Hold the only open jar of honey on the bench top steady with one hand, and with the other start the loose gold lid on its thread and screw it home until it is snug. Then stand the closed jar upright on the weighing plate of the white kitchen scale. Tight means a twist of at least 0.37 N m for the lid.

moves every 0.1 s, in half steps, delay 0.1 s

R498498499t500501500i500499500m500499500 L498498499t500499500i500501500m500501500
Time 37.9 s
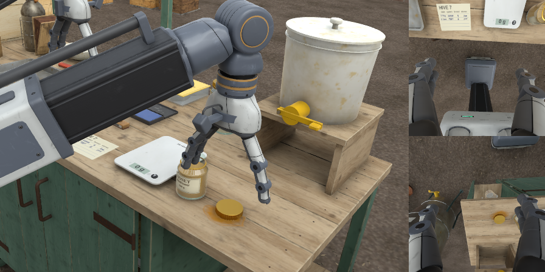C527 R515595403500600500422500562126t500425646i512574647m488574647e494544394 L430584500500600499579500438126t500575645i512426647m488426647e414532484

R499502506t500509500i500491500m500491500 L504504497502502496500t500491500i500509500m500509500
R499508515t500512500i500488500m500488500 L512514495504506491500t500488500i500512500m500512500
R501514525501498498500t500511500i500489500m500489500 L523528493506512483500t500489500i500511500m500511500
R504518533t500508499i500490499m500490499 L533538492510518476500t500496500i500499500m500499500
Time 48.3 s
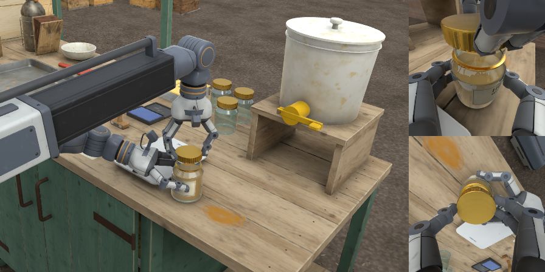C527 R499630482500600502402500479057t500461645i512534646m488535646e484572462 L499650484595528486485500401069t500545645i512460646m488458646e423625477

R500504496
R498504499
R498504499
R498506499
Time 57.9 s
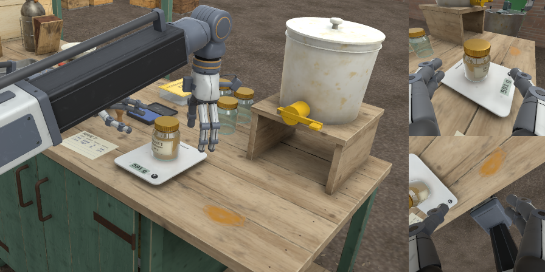C527 R504612472497600499532500405095t500443645i512556647m488556647e489556454 L460633526595528484484501401112t500565645i512436647m488436647e391611514

hold
hold
hold
L498496499
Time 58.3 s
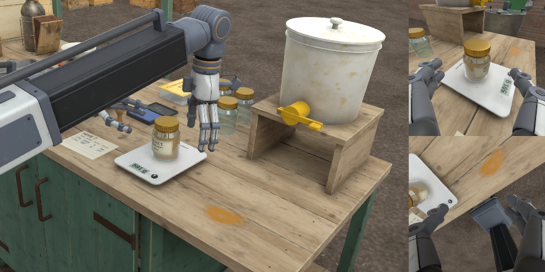C527 R504612472497600499532500405095t500443645i512556647m488556647e489556454 L460633526595527484484501401112t500565645i512436647m488436647e391611514

hold
hold
hold
hold
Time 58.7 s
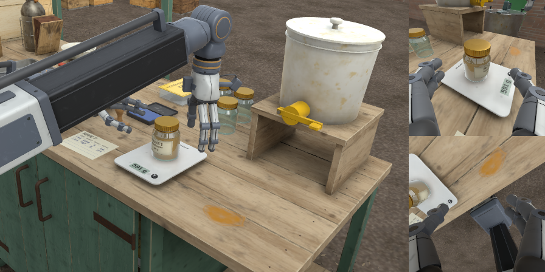C527 R504612472497600499532500405095t500443645i512556647m488556647e489556454 L460633526595527484484501401112t500565645i512436647m488436647e391611514

hold
hold
hold
hold
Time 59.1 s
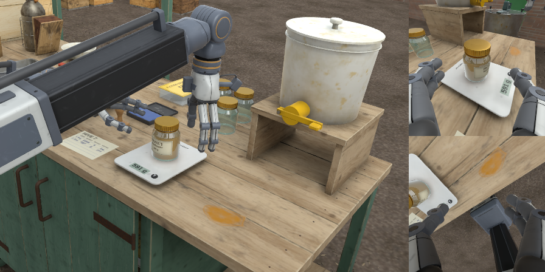C527 R504612472497600499532500405095t500443645i512556647m488556647e489556454 L460633526595527484484501401112t500565645i512436647m488436647e391611514

done
